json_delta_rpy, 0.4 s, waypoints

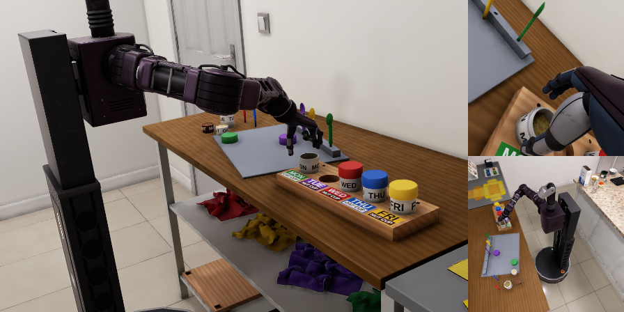R 462 -306 91, 3 -3 -100, 100 -5 3, 68, tips 12 -1 104, 20 79 105, 5 79 105, -8 33 52, -18 33 47. Base. Camera -275 -1372 549, 42 84 -34, 88 -47 -9

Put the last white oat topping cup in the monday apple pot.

{"arm": {"position": {"x": 3.5, "y": 154.1, "z": 8.1}, "rotation": {"roll": 0.4, "pitch": 0.5, "yaw": 13.8}, "grip": 0.83, "thumb": {"thumb_x": 0.6, "thumb_y": 0.5, "thumb_z": 0.0}, "index": {"index_x": -0.1, "index_y": 0.4, "index_z": -0.2}, "middle": {"middle_x": 0.0, "middle_y": 0.3, "middle_z": 0.0}, "ring": {"ring_x": 0.0, "ring_y": 0.1, "ring_z": 3.0}, "little": {"little_x": -0.1, "little_y": -0.6, "little_z": 2.7}}, "base": {"forward": 0.1, "left": -0.1, "turn_left": 0.0}}
